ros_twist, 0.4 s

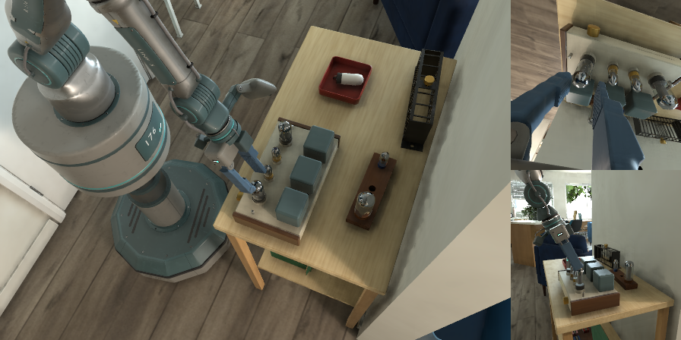R 495 -107 153, 41 -10 -91, 22 98 0, 40. Camera 687 -519 1038, -20 41 -89, 97 22 -11

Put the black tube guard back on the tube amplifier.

twist: {linear: {x: 0.120, y: 0.147, z: 0.123}, angular: {x: -0.02, y: -0.13, z: 0.32}}
gripper: {position: 0.040}
